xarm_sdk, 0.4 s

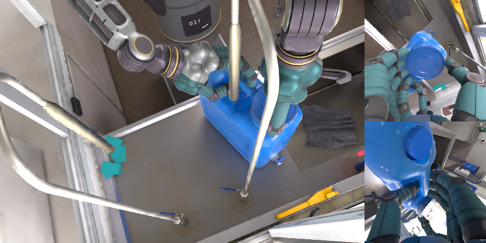R 701 -40 382, 17 73 -66, -19 68 70, 16, tips 0 -26 231, 37 9 233, 0 19 234, -37 20 233. L 836 10 415, 1 0 -100, 79 -61 1, 123, tips 0 78 232, 37 -61 235, 0 -74 235, -37 -67 234. Camera 1098 -250 1128, -42 -1 -91, 35 92 -17
right.set_servo_cartesian([700.6, -39.6, 382.3, 133.2, 14.9, -179.8])
right.set_gripper_position(69)
right.move_thumb(0.0, -25.6, 231.3)
right.move_index(36.8, 8.6, 232.7)
right.move_middle(0.0, 19.1, 233.8)
right.move_ring(-36.8, 19.8, 233.2)
left.set_servo_cartesian([836.2, 9.6, 415.3, 179.7, -0.1, 52.4])
left.set_gripper_position(518)
left.move_thumb(0.0, 77.7, 231.8)
left.move_index(36.8, -61.3, 234.6)
left.move_middle(0.0, -73.6, 234.6)
left.move_ring(-36.8, -67.3, 234.4)

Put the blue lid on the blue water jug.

right.set_servo_cartesian([700.7, -41.0, 385.4, 133.2, 14.8, -179.8])
right.set_gripper_position(6)
right.move_thumb(0.0, -6.9, 223.7)
right.move_index(36.9, 4.4, 230.5)
right.move_middle(0.0, 8.9, 229.9)
right.move_ring(-36.9, 9.4, 229.8)
left.set_servo_cartesian([837.3, 8.8, 415.2, 179.6, -0.1, 52.3])
left.set_gripper_position(457)
left.move_thumb(0.0, 55.7, 229.8)
left.move_index(36.9, -49.1, 233.6)
left.move_middle(0.0, -60.9, 234.6)
left.move_ring(-36.9, -55.4, 233.7)
